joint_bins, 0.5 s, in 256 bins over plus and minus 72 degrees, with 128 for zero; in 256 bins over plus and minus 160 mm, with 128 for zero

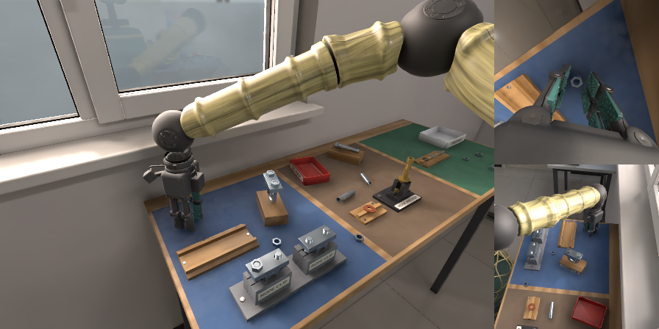R joints 115 3 60 84 -59 -67 15, 743 192 25, -1 0 -100, 80 -60 -1, 32. Torso joints 477. Camera 238 228 465, 80 -31 -51, -36 -93 -1

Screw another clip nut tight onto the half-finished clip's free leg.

128 128 128 128 128 128 128 22 128
